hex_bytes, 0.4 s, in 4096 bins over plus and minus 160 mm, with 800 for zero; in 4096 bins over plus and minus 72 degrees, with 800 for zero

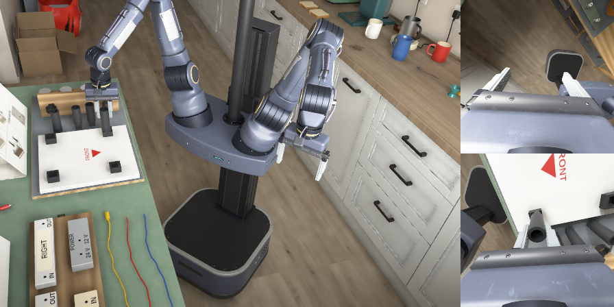R -379 919 1310, 0 100 1, -98 0 -20, 31. L 264 765 906, 0 100 0, -86 0 52, 110. Base. Camera 1879, 6 63 78, 100 -9 0

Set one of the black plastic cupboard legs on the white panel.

7E97EF7FF800800800D13800800800800800800000800800800
